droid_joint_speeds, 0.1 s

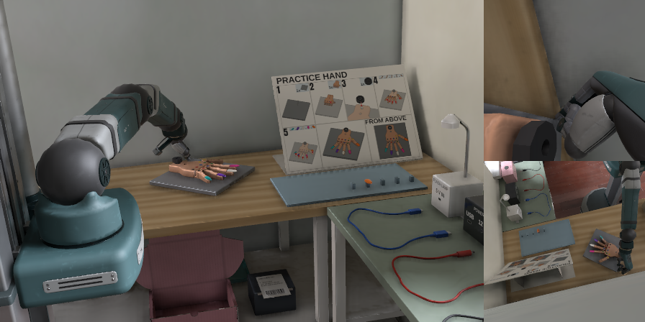R joints -74 79 37 14 -41, 306 799 19, 47 21 -86, -26 96 9, 0, tips 21 44 80, 16 54 126, 6 43 75. Torso joints 568. Base. Camera 188 -940 591, 15 93 -32, 98 -18 -6

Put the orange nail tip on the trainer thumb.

[0.10, 0.12, -0.20, 0.03, 0.24, 1.00, 0.000, 0.000, 0.000, 0.000, 0.000, 0.000, 0.000, 0.000, 0.000, 0.000, 0.000, 0.000, 0.00]
